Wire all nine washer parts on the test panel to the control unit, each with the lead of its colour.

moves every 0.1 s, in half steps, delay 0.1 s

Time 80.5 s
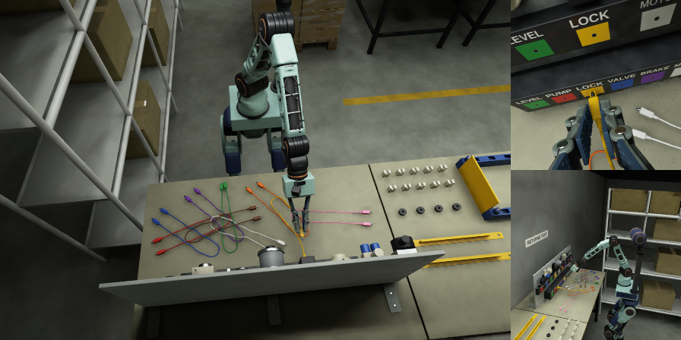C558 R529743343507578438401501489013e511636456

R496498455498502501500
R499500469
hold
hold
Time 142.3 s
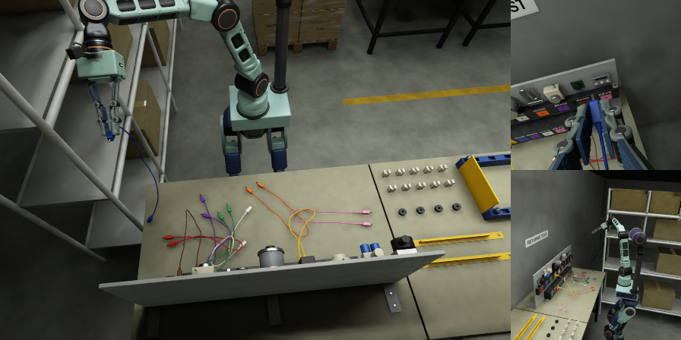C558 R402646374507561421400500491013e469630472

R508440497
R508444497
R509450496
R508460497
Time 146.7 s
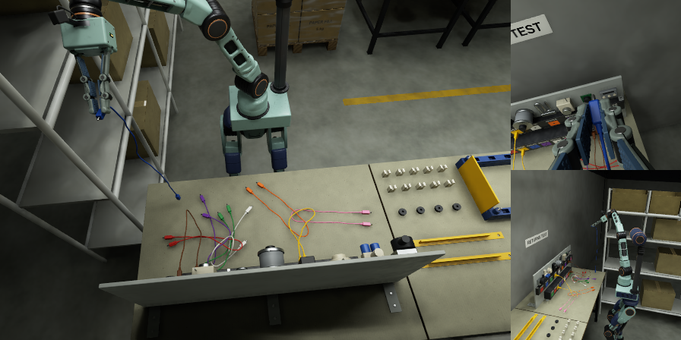C558 R405626373507560420400500491013e463634466

hold
hold
hold
hold
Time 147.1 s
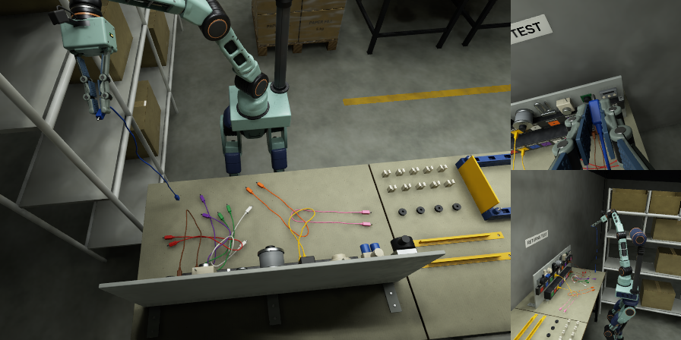C558 R405626373507560420400500491013e463634466

hold
hold
hold
hold
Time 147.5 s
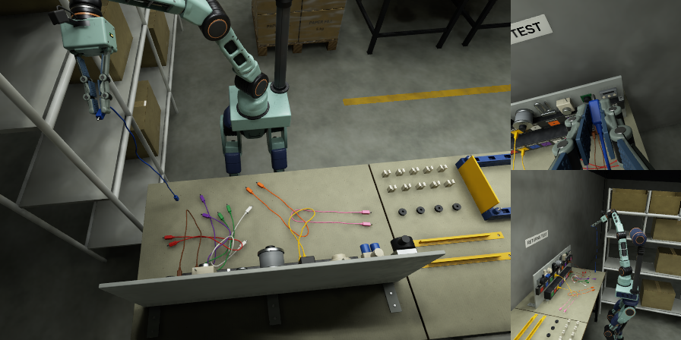C558 R405626373507560420400500491013e463634466

hold
hold
hold
hold
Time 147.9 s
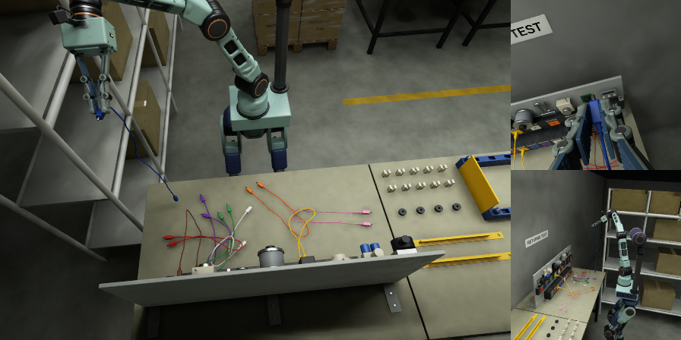C558 R405626373507560420400500491013e463634466

hold
hold
hold
hold
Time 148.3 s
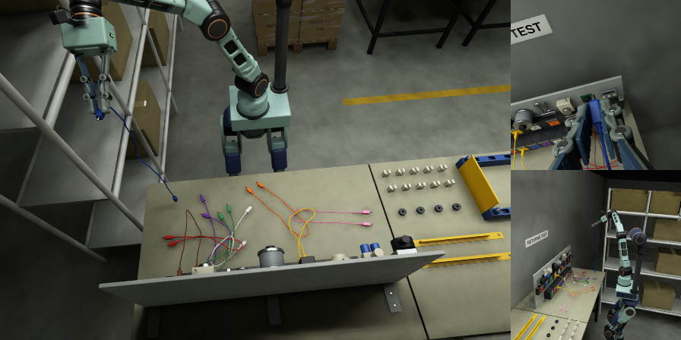C558 R405626373507560420400500491013e463634466

hold
hold
hold
hold
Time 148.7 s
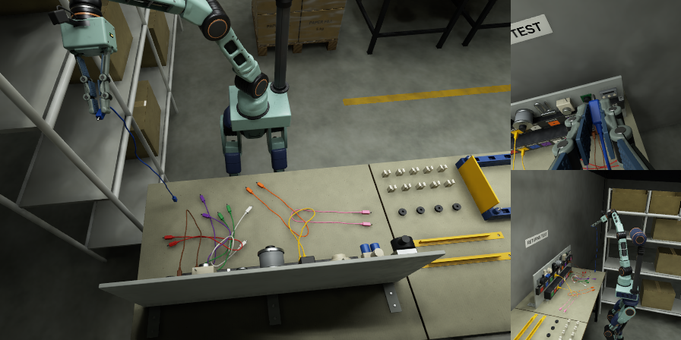C558 R405626373507560420400500491013e463634466

hold
hold
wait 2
Re503502486
hold
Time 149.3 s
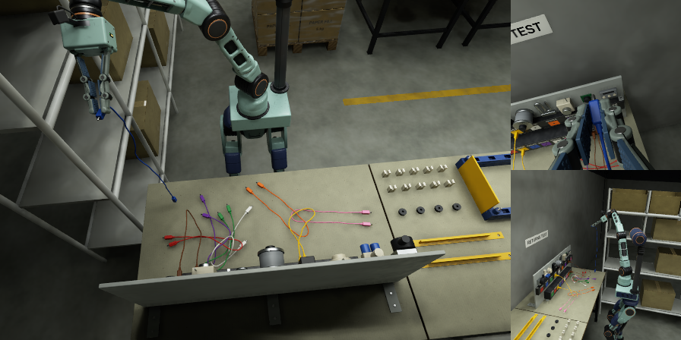C558 R405626374507560420400500491013e463634466

Re504504485
R503500501
R524500501
R550500503500498500500
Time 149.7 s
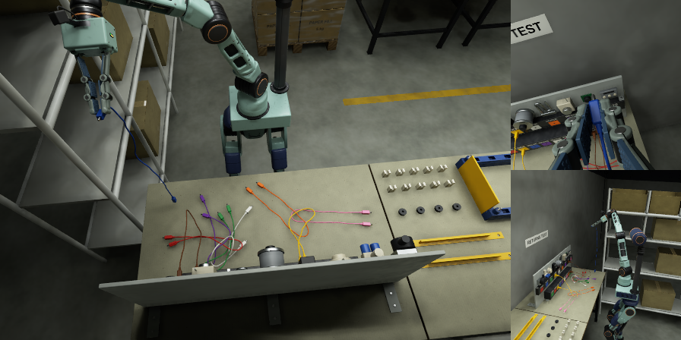C558 R406626373507560420400500491013e464634464

R582500508504494502500
R606502511508488502500
R619502512510484501500
R620502511510484501500
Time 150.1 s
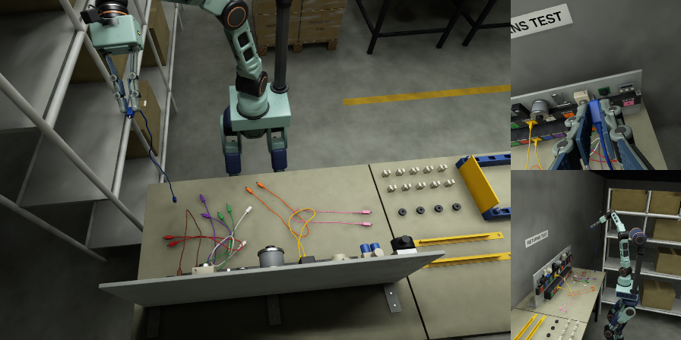C558 R425627375511562423401500485013e476629473

R622504510510482501500
R620504511510480501500
R620502511511478502500
R623502512509478503500
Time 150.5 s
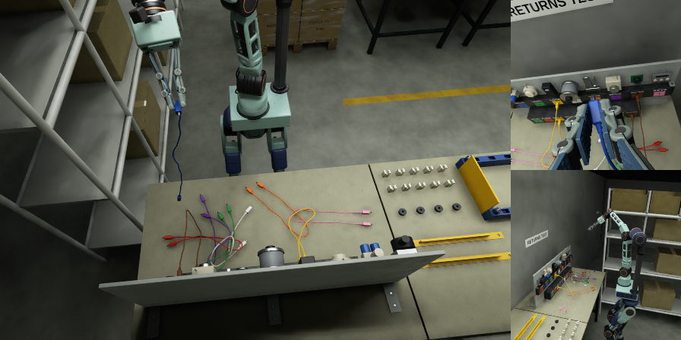C558 R452627377521568429404500472013e483627484

R623504512509480503500
R623502512511478502500
R620502511511478502500
R622504510509478503500
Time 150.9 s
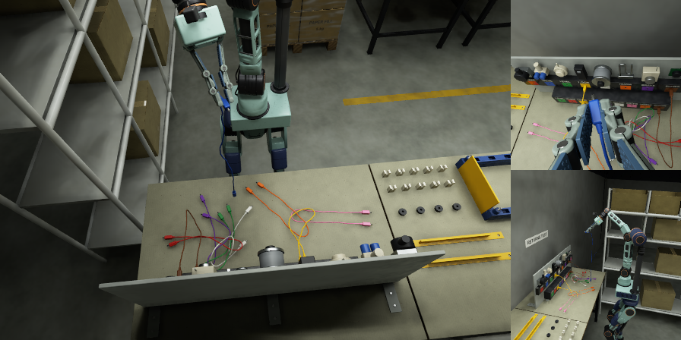C558 R479628379529574439410500457013e486626489

R623502512508480504500
R622502510508480504500
R621504508509482503500
R622504510509482503500
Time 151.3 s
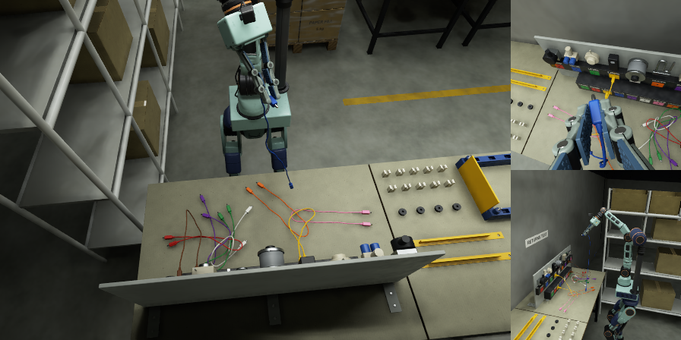C558 R506628382534579449417499444013e488626488

R620502511508482504500
R620502511505484504500
R622504510505488504500
R620502511505490504500
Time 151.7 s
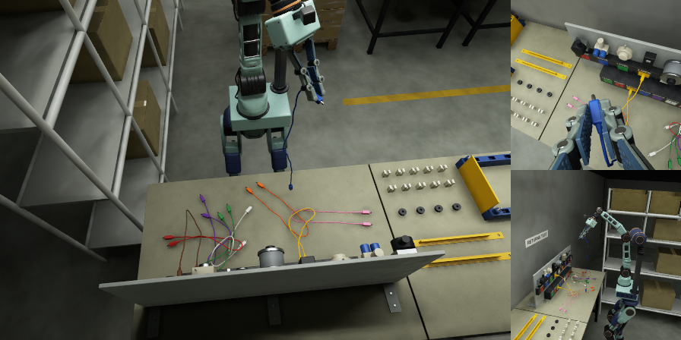C558 R533629384537583457425500434013e491627481

R620502511505490504500e543510450
R619502510504492502500e556514446
R621502508503494501500
R614504508503496501500
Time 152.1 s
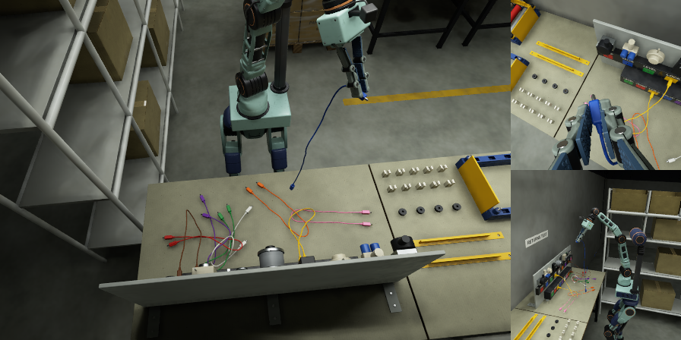C558 R560630386536585462429499430013e501629470

R590512505503498501500
R562522499
R521534496502500499500
R483546489500502500500
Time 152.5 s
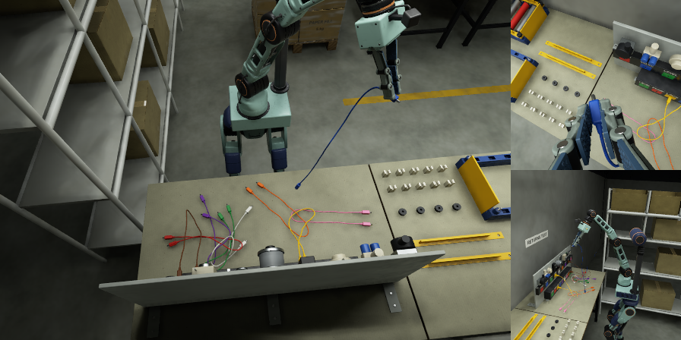C558 R578634387536586464429500429013e513635460

R450564483500504500500
R429580480500506500500
R421588478500510500500
R420590477500512500500
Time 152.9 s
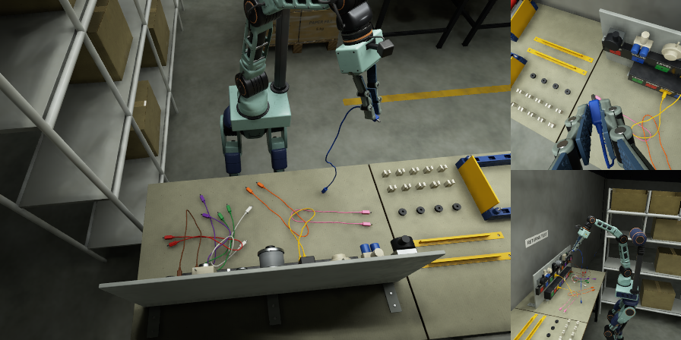C558 R566649383535586463427500432013e501629473

R423590474500512500500
R420592474498514501500
R421590476497516499500
R422592477497518499500
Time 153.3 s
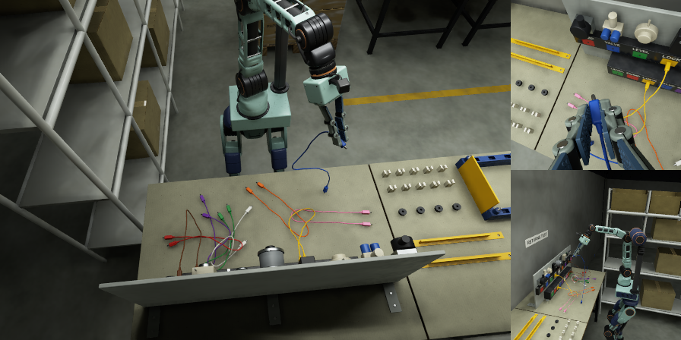C558 R549669377531585459420500439013e492626484

R422590477497518499500
R423590474497520499500
R425592473496520498500
R427594474496520498500
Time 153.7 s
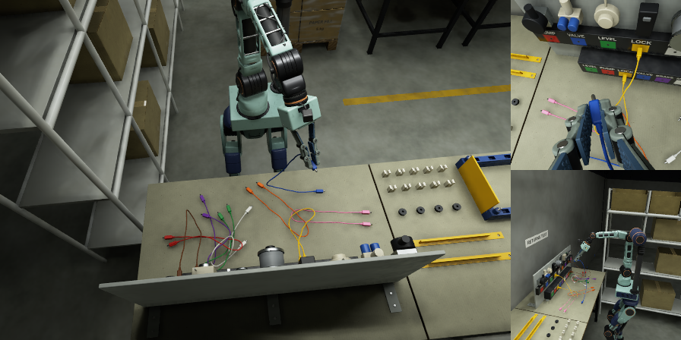C558 R532689372527584453413500451013e489626489

R432598473496522498500
R438602472496522501500
R450606468496520501500
R462608468494520499500
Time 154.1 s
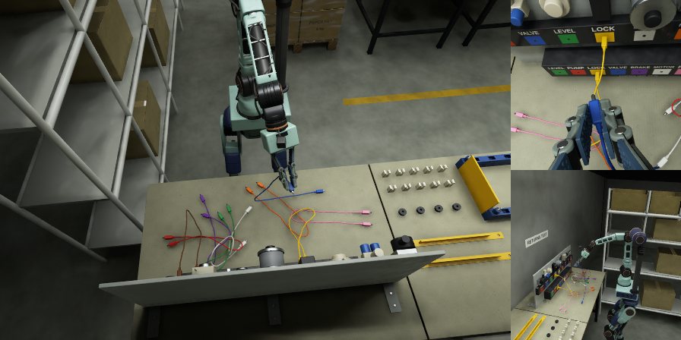C558 R518712366520582446406500466013e489626487

R478612464494520499500
R496612462496520498500
R512610453497518499500
R519604442496518501500
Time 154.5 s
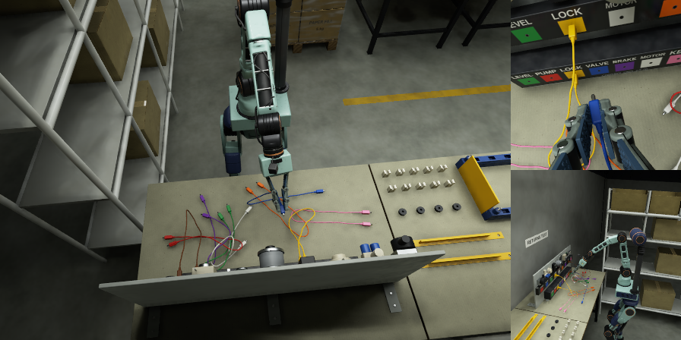C558 R514736358512580441402501480013e494628472

R519588427496516501500
R518570418494512499500
R513546426
R510524443499502498500
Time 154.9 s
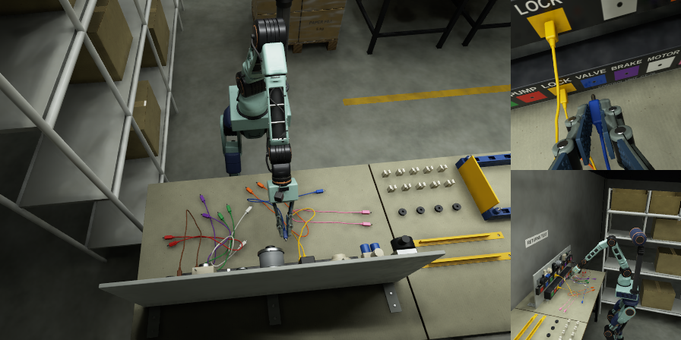C558 R517754342506578438400500491013e505637451

R508508468
hold
hold
hold
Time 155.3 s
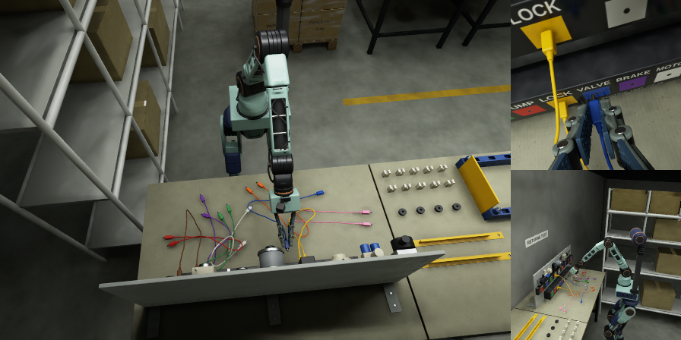C558 R518756336506578438400501491013e507641444

hold
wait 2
R502498499
hold
hold
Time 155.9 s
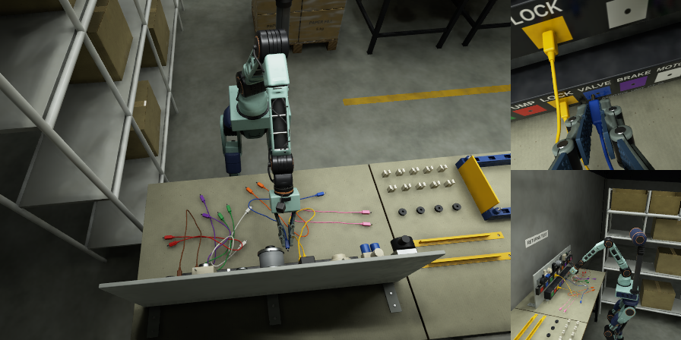C558 R518756336506578438400501491013e507641444

hold
R499522488
R499542477
R499552477
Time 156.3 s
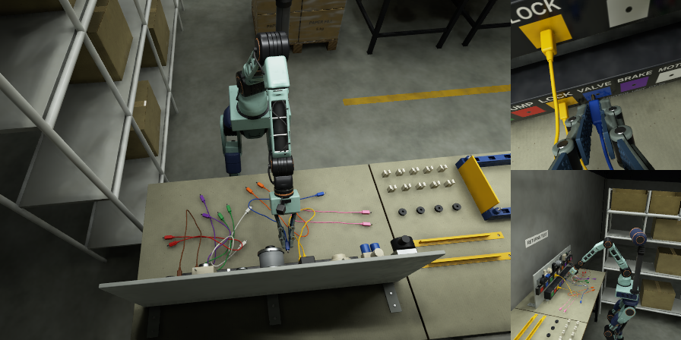C558 R518759335506578438400501491013e507642442

R498550487
R498554494498500501500
R501554494
R501536494
